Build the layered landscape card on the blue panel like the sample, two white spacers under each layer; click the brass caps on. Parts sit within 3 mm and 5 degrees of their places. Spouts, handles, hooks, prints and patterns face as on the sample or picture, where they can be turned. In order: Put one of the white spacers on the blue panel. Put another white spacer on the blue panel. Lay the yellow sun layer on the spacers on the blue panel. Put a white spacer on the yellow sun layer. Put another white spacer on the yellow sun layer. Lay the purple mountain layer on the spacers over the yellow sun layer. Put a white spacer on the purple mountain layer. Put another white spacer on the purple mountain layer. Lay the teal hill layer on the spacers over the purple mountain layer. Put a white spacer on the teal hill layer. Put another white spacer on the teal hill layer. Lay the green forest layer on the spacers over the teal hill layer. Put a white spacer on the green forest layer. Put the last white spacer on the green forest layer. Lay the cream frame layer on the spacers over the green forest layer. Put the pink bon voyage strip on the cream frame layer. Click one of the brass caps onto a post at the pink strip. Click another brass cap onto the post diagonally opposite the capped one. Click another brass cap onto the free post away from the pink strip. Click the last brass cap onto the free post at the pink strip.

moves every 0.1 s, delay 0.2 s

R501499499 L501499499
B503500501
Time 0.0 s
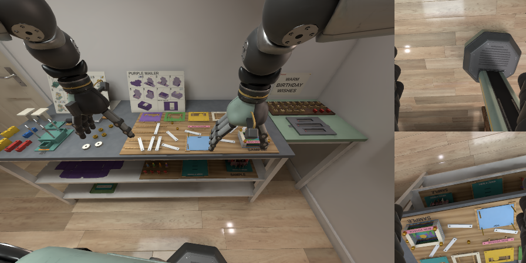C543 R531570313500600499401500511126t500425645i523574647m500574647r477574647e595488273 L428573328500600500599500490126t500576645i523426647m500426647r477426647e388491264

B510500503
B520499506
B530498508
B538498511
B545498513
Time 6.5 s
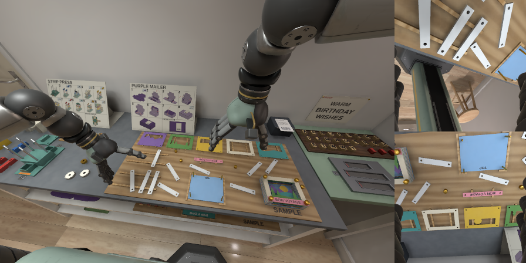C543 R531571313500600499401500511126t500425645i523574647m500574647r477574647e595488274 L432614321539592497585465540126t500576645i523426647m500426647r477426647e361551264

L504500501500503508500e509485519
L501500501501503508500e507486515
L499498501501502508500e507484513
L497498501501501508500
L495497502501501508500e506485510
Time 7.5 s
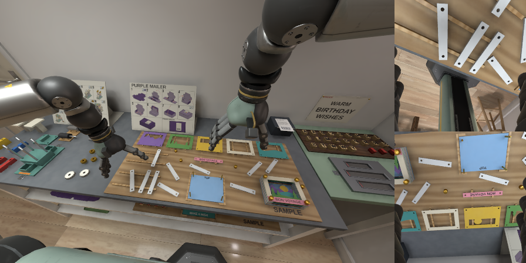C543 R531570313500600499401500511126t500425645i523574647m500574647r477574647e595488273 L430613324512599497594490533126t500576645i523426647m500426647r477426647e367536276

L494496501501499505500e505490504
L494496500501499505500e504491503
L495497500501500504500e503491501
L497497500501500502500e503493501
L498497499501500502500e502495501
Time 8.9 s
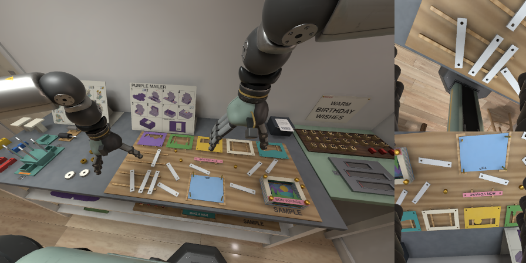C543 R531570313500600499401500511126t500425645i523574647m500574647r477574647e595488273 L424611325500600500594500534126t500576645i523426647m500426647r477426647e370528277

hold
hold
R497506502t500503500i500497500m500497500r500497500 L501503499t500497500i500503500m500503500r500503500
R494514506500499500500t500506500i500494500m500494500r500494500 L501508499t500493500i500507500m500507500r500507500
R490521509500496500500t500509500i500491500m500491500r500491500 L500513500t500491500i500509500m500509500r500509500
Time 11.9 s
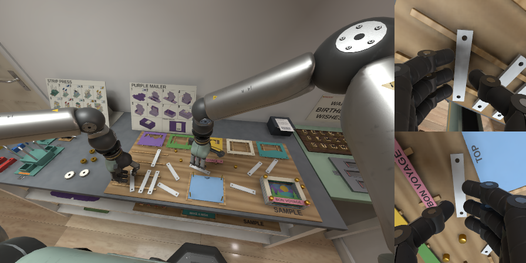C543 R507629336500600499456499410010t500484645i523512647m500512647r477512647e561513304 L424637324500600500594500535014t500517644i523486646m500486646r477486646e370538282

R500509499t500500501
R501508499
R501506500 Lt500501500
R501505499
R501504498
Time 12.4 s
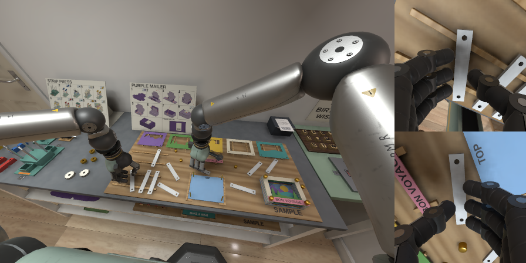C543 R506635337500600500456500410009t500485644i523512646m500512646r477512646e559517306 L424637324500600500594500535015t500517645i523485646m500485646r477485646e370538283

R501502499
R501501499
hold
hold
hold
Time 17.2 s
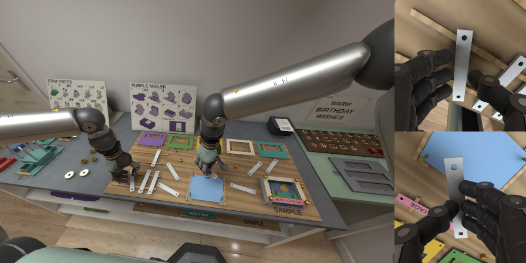C543 R515620323500600500412500453000t500490645i523508647m500508647r477508647e576511301 L424637324500600500594500535016t500518645i523484647m500484647r477484647e370538283

R510501484500527500500e513505500
R510502483500526500500e513505500
R511504483500521500500e512506500
R511506482500515500500e511506500
R509510486500508500500e507508502
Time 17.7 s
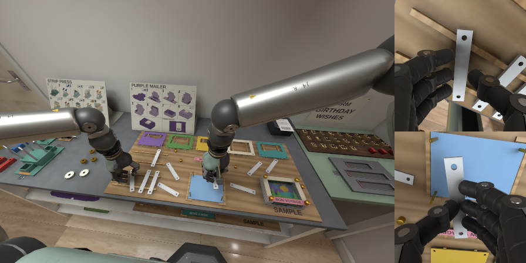C543 R520621314500600500400500501000t500490645i523508647m500508647r477508647e583514301 L424637325500600500594500535016t500518645i523484647m500484647r477484647e370538283

R506514491e503508504
R503510495e500506503
Re500502501
hold
hold
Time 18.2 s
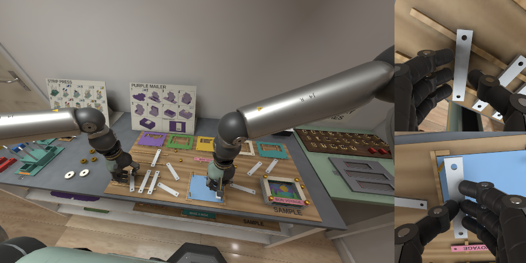C543 R523627309500600500401500512000t500490645i523508647m500508647r477508647e585516301 L424637325500600500594500535016t500518645i523484647m500484647r477484647e370538283

R507501501 L502505498
R512503502 L502510497
R513504502 L501509498
R511503501 L501504499
R507503500 L501502499
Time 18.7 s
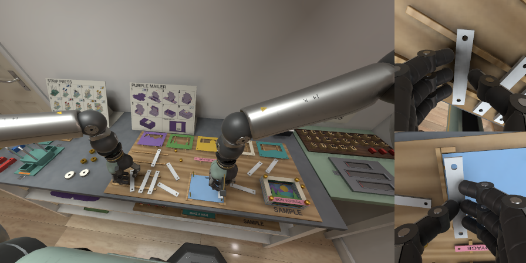C543 R527628310500600500401500512000t500490645i523508647m500508647r477508647e588517301 L424640324500600500594500535016t500518645i523484647m500484647r477484647e370539283

R503503500 L500501499
R501505500 L500500499e500504501
R500507499
R500510499
R501512499
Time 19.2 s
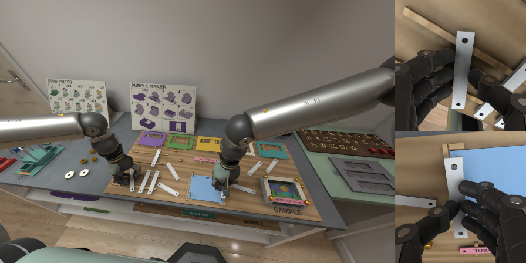C543 R528631311500600500401500512000t500490645i523508647m500508647r477508647e589519301 L424641324500600500594500535016t500518645i523484647m500484647r477484647e370541283

R501513498
R501513498e497509505
R501513499e496507504
R501513499
R501509499
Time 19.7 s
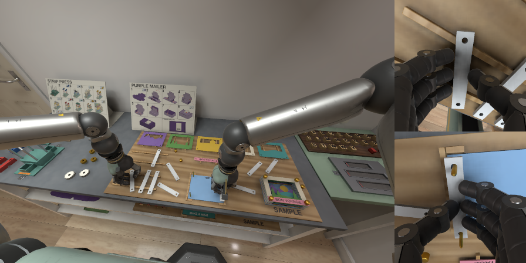C543 R528638311500600500401500512000t500490645i523508647m500508647r477508647e588524304 L424641324500600500594500535016t500518645i523484647m500484647r477484647e370541283

R500504499
hold
hold
L501500499t500498500i500502500m500502500r500502500
Rt500504498i500499499m500499499r500499499 L501501499t500495500i500505500m500505500r500505500
Rt500498499i500504499m500504499r500504499
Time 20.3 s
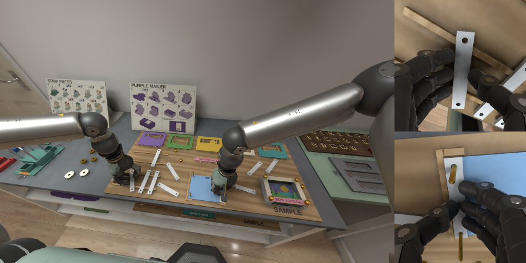C543 R528640311500600500401500512000t500490645i523508647m500508647r477508647e587526305 L424641324500600500594500535015t500517645i523485647m500485647r477485647e370541284

Rt500493500i500508500m500508500r500508500 Lt500495500i500505500m500505500r500505500
Rt500492500i500508500m500508500r500508500 Lt500500499i500505500m500505500r500505500
Lt500498499i500501499m500501499r500501499
Rt500497500 Lt500496498i500501499m500501499r500501499
Lt500494498i500502499m500502499r500502499
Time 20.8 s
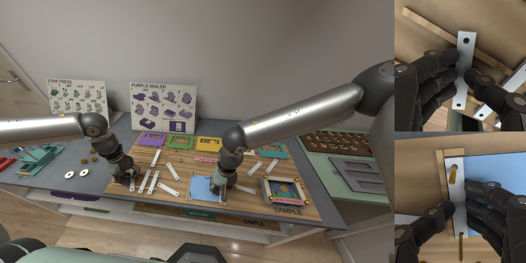C543 R528641311500600500401500512013t500484645i523515646m500515646r477515646e587526305 L424641324500600500594500535005t500513645i523491647m500491647r477491647e370541284

Lt500494498
Lt500494498
Lt500494498i500502499m500502499r500502499
Lr500503499
hold
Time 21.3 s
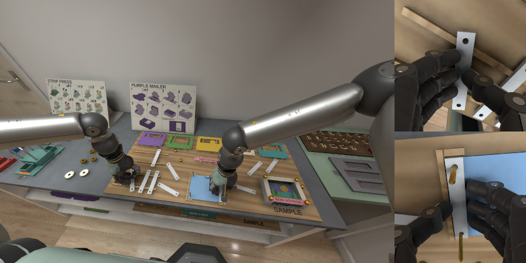C543 R528641311500600500401500512016t500482645i523516646m500516646r477516646e587526305 L424641324500600500594500535001t500510644i523492646m500492646r477491646e370541284

hold
hold
R501490500500497500500t500498500i500502500m500502500r500502500 L503491498
R501479502500493500500t500494500i500505500m500505500r500505500 L508483498500501500500
R500472510500485501500t500491500i500509500m500509500r500509500 L522480497500504500500
R499472519500479500500t500489500i500511500m500511500r500511500 L536482497500506501500
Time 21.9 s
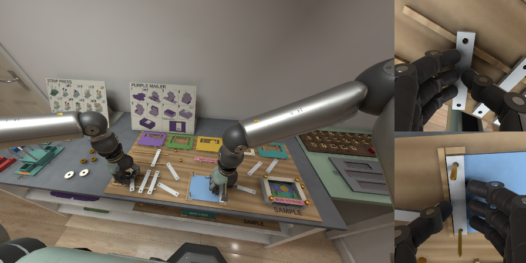C543 R528638311500600500400500508018t500482645i523517646m500517646r477517646e588525304 L425639324500600500594500534001t500510644i523491646m500491646r477491646e370540283

R498478529500476500500t500488500i500512500m500512500r500512500e492483495 L545486497500509501500
R497486535500475500500t500488500i500512500m500512500r500512500e487488499 L549490497500512500500
R497495537500475500500t500488500i500512500m500512500r500512500e483497504 L549491496500513500500
R496500538500474500500t500487500i500511500m500511500r500511500e481501506 L550491496500514500500
R496503538500474500500t500487500i500512500m500512500r500512500e480503507 L550491496500514499500
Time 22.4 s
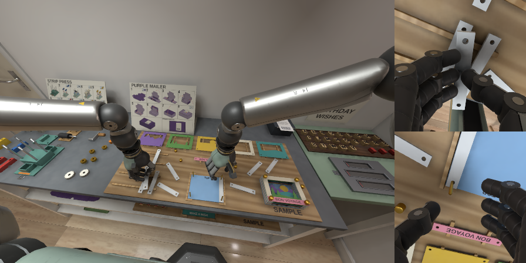C543 R527627326500600500406500467049t500467645i523533646m500533646r477533646e586516301 L447632323499600500598501518001t500510644i523491646m500491646r477491646e381532296

R496504538500474501500t500488500i500511500m500511500r500511500e477505508 L550491496500514499500
R496505538500474500500e478509509 L550492496500512500500
R496505538501474500500e479516511 L548492496500509500500
R496506537501474500500e479519511 L544494497500506500500
R496506537500474500500e476523511 L538497497500504500500
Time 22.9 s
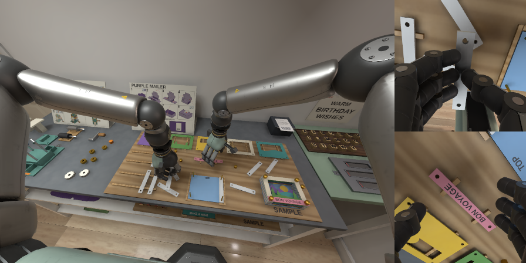C543 R524629348500600499433499426079t500451645i523548646m500548647r477548647e574518305 L474628321499600500600501494001t500510644i523491646m500491646r477491646e405525312

R496506537500475500500t500499500e474525510 L524501497
R496506538500475500500e470527509 L512505498
R496506535500478500500e467530508 L504504499
R496507530500482500500e468532506 L500501499
R497509520501489500500e473526503
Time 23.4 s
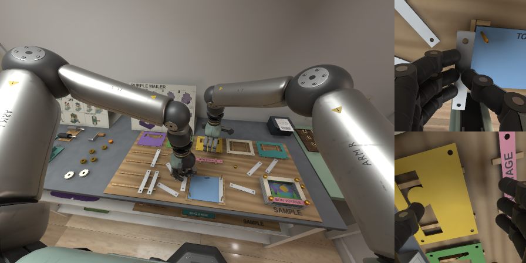C543 R521633371500600497478497402081t500450645i523549646m500549646r477549647e557533311 L489628320499600500599501489001t500510644i523491646m500491646r477491646e422524318

R499509510501496500500e483518501
R500505503e492513501
hold
R502499499
hold
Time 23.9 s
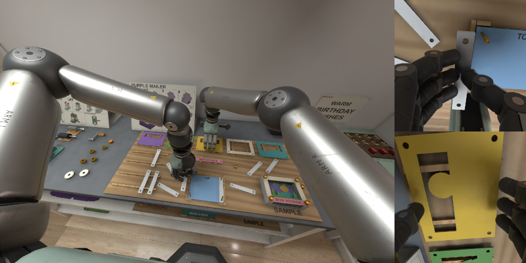C543 R520637377500600498488498401081t500450645i523549646m500549646r477549647e550541312 L489628320500600500599500489001t500510644i523491646m500491646r477491646e422524318

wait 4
L500500499
hold
hold
hold
Rt500497500i500503500m500503500r500503500 L505500498
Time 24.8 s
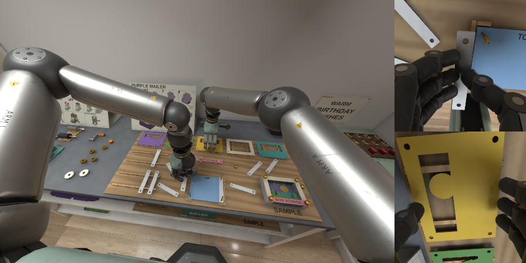C543 R521636378500600498488498401081t500450645i523549646m500549646r477549647e550541312 L488628320500600500599500489001t500510644i523491646m500491646r477491646e422524318

R500500499t500493500i500507500m500507500r500507500 L509501497
Rt500490500i500510500m500510500r500510500e496509501 L511502496
Rt500488500i500511500m500511500r500511500 L511502496499500500500
R501501498t500488500i500511500m500511500r500511500 L511502496
R500501499t500490500i500511500m500511500r500511500 L509502496
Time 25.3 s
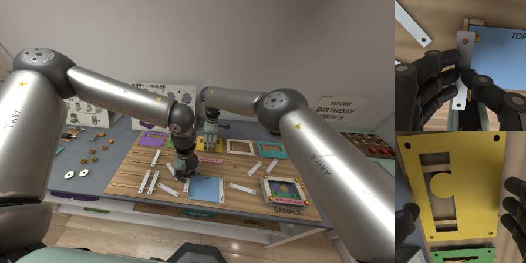C543 R520636378500600498488498401099t500441645i523558647m500558647r477558647e549542312 L492629319500600499599500489001t500510644i523491646m500491646r477491646e426525320

R500501499t500492500 L506502497
R500501498 L503502498
R501502498 L501504499
R501502498 L500507499
L500510499
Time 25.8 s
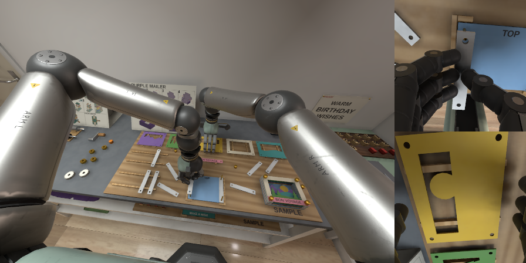C543 R520638378500600498488498401121t500430645i523569647m500569647r477569647e549543312 L495631318500600499599500489001t500510644i523491646m500491646r477491646e429527321

R500502498 L501512499
R500505498 L501512499
R501507498 L500513499e503507503
R501507498 L500513499e505506502
R500506498 L501512499
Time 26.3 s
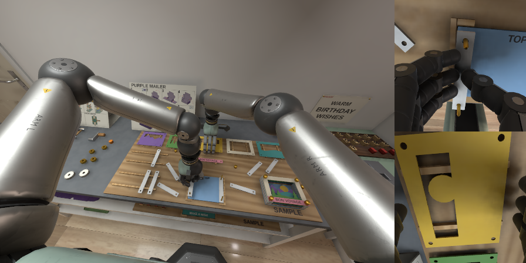C543 R520640378500600498488498401122t500429645i523569647m500569647r477569647e548545312 L495638318500600499599500489001t500510644i523491646m500491646r477491646e430531322

R500503498 L501508499
R501501499 L500503499
L500501499
hold
hold
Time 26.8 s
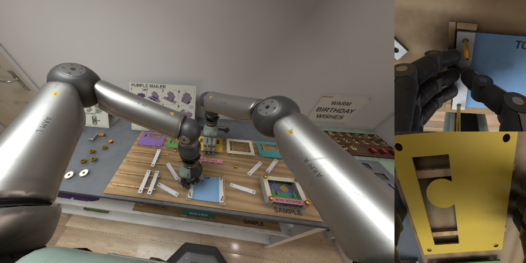C543 R520642378500600498488498401122t500429645i523569647m500569647r477569647e548547312 L495642318500600499599500489001t500510644i523491646m500491646r477491646e431533323

hold
hold
R501500497
Rt500500499
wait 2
Rt500504501i500496500m500497500r500497500 Lt500495498r500502499
Rt500506501i500495500m500495500r500495500 Lt500500499i500498500m500498500r500498500
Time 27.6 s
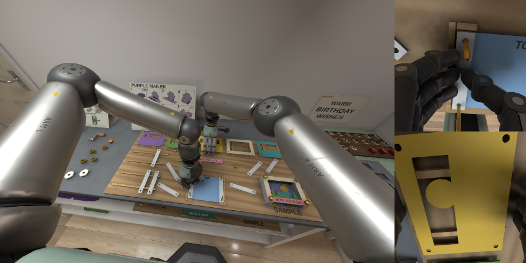C543 R520643378500600498488498401123t500429644i523569647m500569647r477569647e548547312 L495642318500600499599500489001t500510644i523491646m500491646r477491646e431533323

Rt500506501i500495500m500495500 Lt500506501i500494501m500494501r500494501
Ri500495500m500495500r500495500 Lt500508501i500493501m500493501r500493501
Rt500504501i500495500m500495500r500496500
Rt500504501i500495500m500496500r500496500 Lr500497500
Rt500505500i500495500m500496500r500496500
Rt500505500i500495500m500495500r500496500
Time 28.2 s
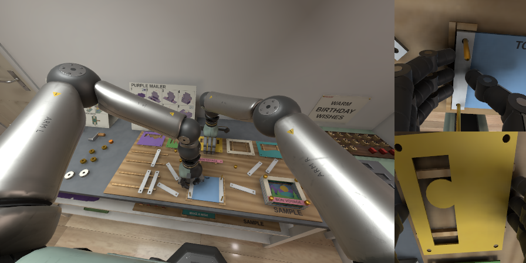C543 R520642378500600498488498401112t500433645i523561647m500562647r477562647e548546312 L495642318500600499599500489013t500516645i523485647m500485647r477485647e431533323

Rt500501500i500501500r500495500
Rt500500501i500501500m500501500r500495500
Rt500502501i500499500m500499500r500499500
Rt500508501i500497500m500498500
Rt500512502i500495501m500495501r500498501
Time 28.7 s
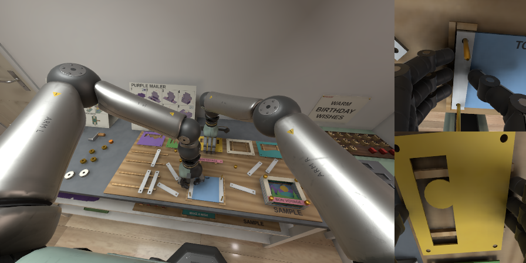C543 R520642378500600498488498401109t500432644i523559647m500559647r477558646e548547312 L495642318500600499599500489016t500518645i523484647m500484647r477484647e431533323

Rt500511502r500496501
Ri500495501m500495501r500495501
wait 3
R500494495 L497494499
R500488490 L491489499
R499485478 L478488501
R497484464 L464490502
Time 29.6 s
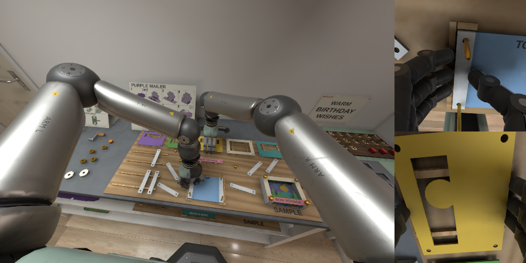C543 R520642378500600498488498401106t500434645i523558647m500558647r477558647e549546312 L494641318500600499599500489016t500518645i523484647m500484647r477484647e430532322

R496484456 L454493503
R495485454 L451495504
R495486453 L450495504501500500500e452498478
R495487452 L449495504e452498474
R495487452 L451495504e455501472
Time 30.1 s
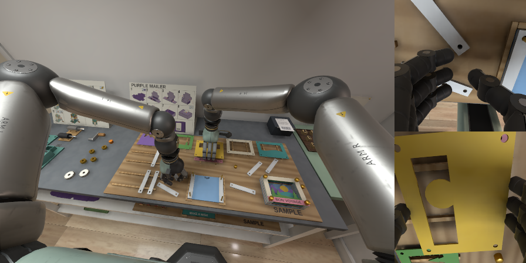C543 R518633356500600499488499401106t500435645i523558647m500558647r477558647e570533310 L472636321500600499599500489016t500518645i523484647m500484647r477484647e404529313

R496487451 L451495504500500500500e457504469
R496487453 L456497503e464506471
R495489454 L464499502e472506476
R496494459500500501500 L476503502
R498500468 L489506501
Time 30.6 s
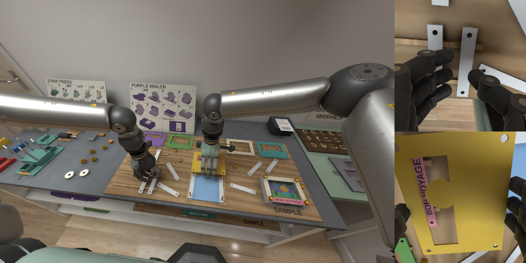C543 R515627330500600498488498401106t500435645i523558647m500558647r477558647e579527308 L445635323501600500599499489016t500518645i523484647m500484647r477484647e382532296

R499507480 L497505500
R500511490
R500508496
hold
hold
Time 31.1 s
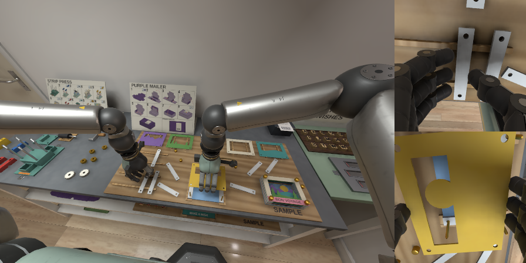C543 R514629318499600498488498401106t500435645i523558647m500558647r477558647e580529308 L440637324500600500599500489016t500518645i523484647m500484647r477484647e380533295

hold
hold
hold
R501499500 L501499500
R501499501
R501499500
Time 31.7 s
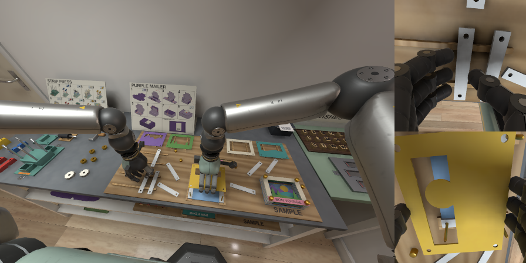C543 R514630318499600498488498401106t500435645i523558647m500558647r477558647e580530308 L440637324500600500599500489016t500518645i523484647m500484647r477484647e380533295

hold
hold
hold
R500501493 L502505498
R498503487500500499500 L502510498501500500500
R498503486 L502509498
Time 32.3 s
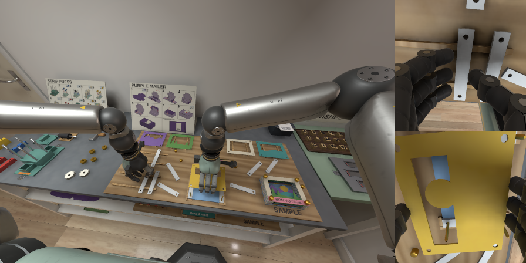C543 R514630318499600498488498401106t500435645i523558647m500558647r477558647e580530308 L440637324500600500599500489016t500518645i523484647m500484647r477484647e380533295

R498503488 L501505499e499507502
R499503492 L501502499e498509501
R500503496 L501501499e499507501
R501505498500501500500
R501507499
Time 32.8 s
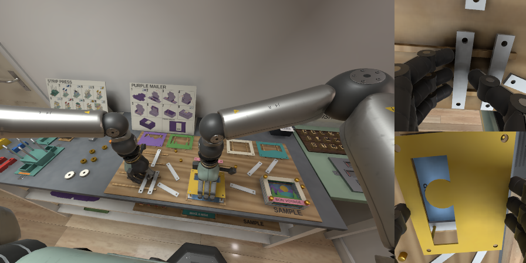C543 R513632313501600498488498401106t500435645i523558647m500558647r477558647e579531309 L441641324500600500599500489016t500518645i523484647m500484647r477484647e380538296

R501509499
R501510499
R501511499
R501511499e498506502
R501511499e498506502
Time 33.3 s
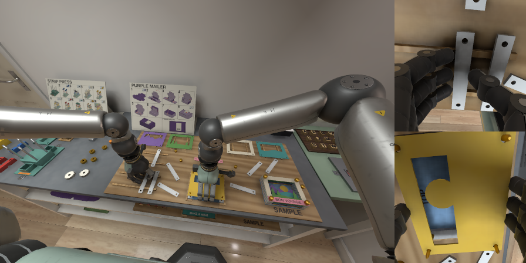C543 R513638313501600498487498401106t500435645i523558647m500558647r477558647e578535310 L441641324500600500599500489016t500518645i523484647m500484647r477484647e380538296

R500510499e498507502
R500507499e498505501
R501504499
hold
hold
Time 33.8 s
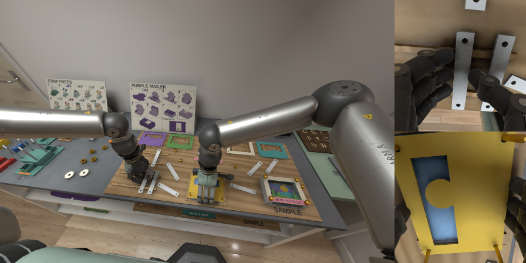C543 R513642313501600498487498401106t500435645i523558647m500558647r477558647e577537310 L441641324500600500599500489016t500518645i523484647m500484647r477484647e380538296

hold
Rt500505501i500497500m500497500r500498500 L501500499t500497500i500504500m500504500r500504500
Rt500499500i500500501m500500501r500500501 L501501498t500495500i500505500m500505500r500505500
Ri500501500m500501500r500501500 Li500505500m500505500r500505500
Ri500501500m500501500 Lt500495500i500505500m500506500r500506500
Rt500499500i500501500m500501500r500501500 Lt500495500i500505500m500506500r500506500
Rt500499500i500501500m500501500r500502500 Lt500495500i500506500m500506500r500506500
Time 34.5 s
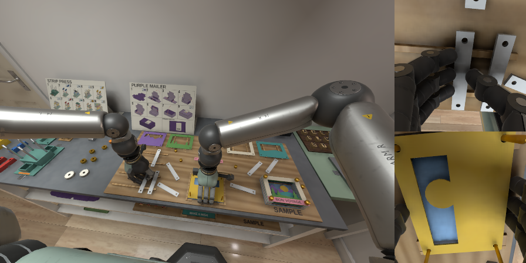C543 R513642313501600498487498401109t500433644i523559647m500559647r477559647e577537310 L441642323500600500599500489008t500514645i523489647m500489647r477488647e380538296

Rt500495500i500505500m500505500r500505500 Lt500495500m500500499r500505499
Rt500496500i500507500m500507500r500507500 Lt500498499i500501499m500502499r500502499
Rt500499501 Lt500495497i500502498m500503498r500502498
Lt500492496i500503498m500505499r500504498
R500498499t500507501i500498500m500498500r500498500 L501499499t500492496m500504498
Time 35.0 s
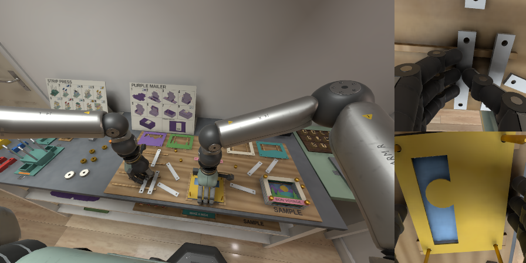C543 R513642313501600498487498401117t500429644i523564647m500564647r477565647e577537311 L441641324500600500599500489001t500511646i523493647m500493646r477494647e380538296

R501490499t500510500i500494500m500494500r500494500 L503494499
R504480499t500512500i500491500m500491500r500491500 L508489499
R512471498501502500500t500509500i500490500m500490500r500490500 L521485497
R521468498501505500500t500506500i500490500m500490500r500490500 L534485496
R533474499500507500500t500505500i500489500m500489500r500489500 L543486496
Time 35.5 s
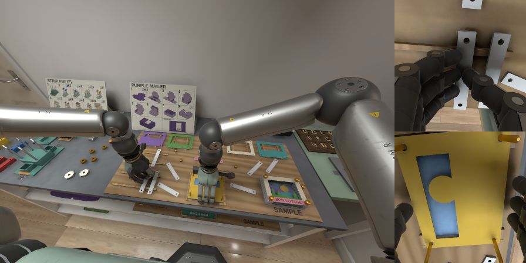C543 R514636313501600498487498401102t500440645i523560647m500560647r477560647e581532308 L443638323500600500599500489000t500511645i523493646m500493646r477493647e383535298

R544482500500508500500t500505500i500489500m500489500r500489500e541488482 L547486496
R550491499501509500500t500506500i500489500m500489500r500489500e546494479 L547487496
R552498498501508500500t500507500i500489500m500489500r500489500e547500476 L547487495
R551504497500506500500t500509500i500495500m500495500r500495500e544505475 L547487495499500500500
R546508498500504499500t500509500i500495500m500495500r500495500e537507478 L546488496
